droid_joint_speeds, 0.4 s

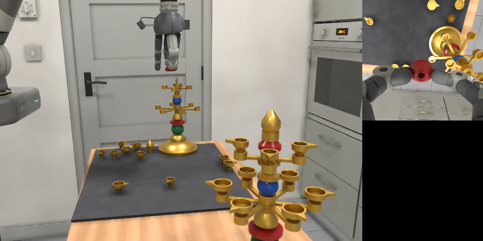R joints 20 26 32 87 -38 84 -109, 631 33 331, 0 0 -100, -14 99 0, 27, tips 0 -28 158, 30 99 175, 0 23 160, -30 95 177. Torso joints 841. Base. Camera 616 -1077 438, 4 97 -25, 100 -5 -2

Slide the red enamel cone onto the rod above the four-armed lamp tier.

[-0.36, 0.22, 0.10, -0.28, -0.21, 0.14, -0.12, 0.92, 0.000, 0.000, 0.000, 0.000, 0.000, 0.000, 0.000, 0.000, 0.000, 0.000, 0.000, 0.000, 0.000, 0.000, 0.000, 0.000]
